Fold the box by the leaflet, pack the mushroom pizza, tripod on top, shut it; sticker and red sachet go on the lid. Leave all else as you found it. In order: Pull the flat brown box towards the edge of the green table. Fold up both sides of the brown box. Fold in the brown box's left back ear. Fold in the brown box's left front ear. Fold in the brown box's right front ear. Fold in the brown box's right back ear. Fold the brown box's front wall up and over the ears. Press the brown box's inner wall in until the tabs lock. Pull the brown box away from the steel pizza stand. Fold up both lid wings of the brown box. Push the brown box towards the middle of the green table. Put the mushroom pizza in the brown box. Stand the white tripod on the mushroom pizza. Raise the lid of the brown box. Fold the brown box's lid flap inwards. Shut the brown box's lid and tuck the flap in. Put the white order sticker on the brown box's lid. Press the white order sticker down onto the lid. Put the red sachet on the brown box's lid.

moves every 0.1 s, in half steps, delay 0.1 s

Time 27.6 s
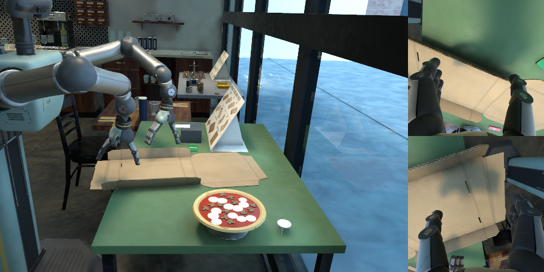C522 R424645541482597515402481501126t500424645i523574647m500574647r477574647e418549463 L460651601491598481588517545126t500576645i523426647m500426647r477426647e411550658

hold
L497498499
hold
R497500499 L496498498
R497500499500498500500 L481492488500492500500
R496502498 L463486473500484500500
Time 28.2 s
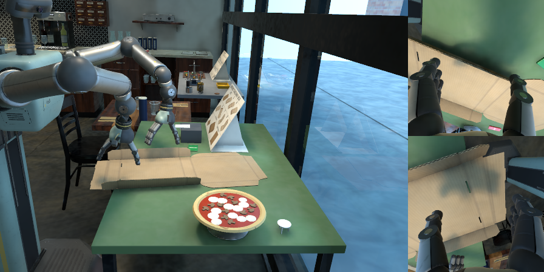C522 R424645541482597515402481500126t500424645i523574647m500574647r477574647e418549463 L458650600492598481586517548126t500576645i523426647m500426647r477426647e411550658

R494508490500494500500 L465482447499484503500
R492518477500488500500 L477484421496486505500
R491532468500484500500 L499498413495492507500
R491544468500482500500 L517518421495498507500e535518432
R494552481500488500500 L514548448496500505500
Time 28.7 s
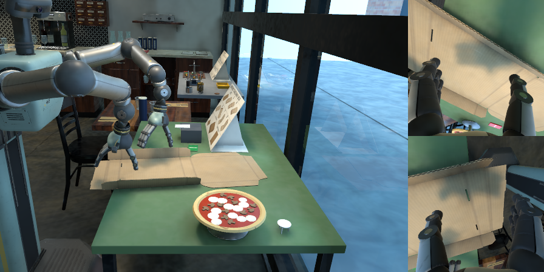C522 R422652535480597512402481489126t500424645i523574647m500574647r477574647e418553461 L456649581489597477580522555126t500576645i523426647m500426647r477426647e416552649

R496556493 L504572479
R496548500 L499566498
R495536503e510518513 L499544503
R496520505 L499520503500502500500
R498516508501504502500 L502512503500504500500
